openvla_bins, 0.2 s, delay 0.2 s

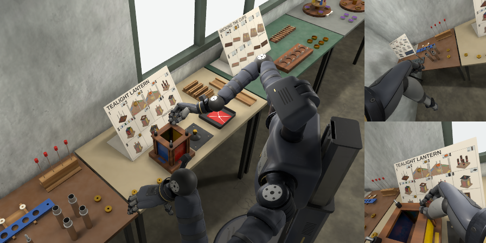R -46 -3 1600, -67 74 3, -64 -59 49, 3, tips 16 34 124, 16 59 125, 6 45 63, -10 43 56, -22 42 51. L -93 270 1065, 0 71 70, 97 18 -18, 96, tips 15 12 123, 21 -106 124, 4 -106 125, -13 -107 122, -28 -104 102. Base. Camera 1287, 0 -71 -70

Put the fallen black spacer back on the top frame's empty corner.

128 128 128 128 128 128 0 128 123 130 127 133 130 128 128 128 128 128 128 128 128 128 128 128 128 128 128 128 255 128 128 128 128 128 128 128 128 128 128 128 128 128 128 128 128 128 128
